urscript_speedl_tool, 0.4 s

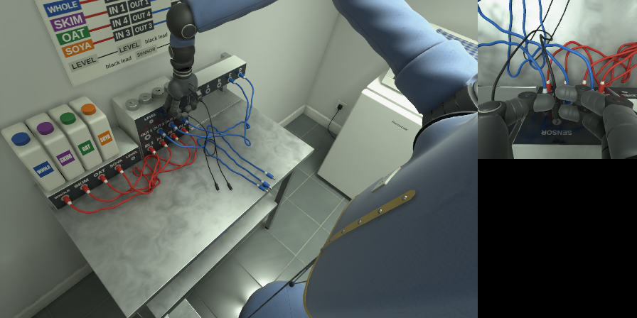R -137 715 788, -3 100 3, -73 0 -69, 3, tips 0 -15 158, 15 6 161, -15 13 160. Base. Camera 898, 8 77 63, 100 -10 0

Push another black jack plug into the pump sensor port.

speedl(in_tool([-0.018, 0.002, 0.035, -0.01, 0.03, -0.03]), a=5)
rq_move(255)
set_thumb([0.000, 0.000, 0.000])
set_index([0.000, 0.000, 0.000])
set_middle([0.000, 0.000, 0.000])
set_base([0.000, 0.000, 0.000])
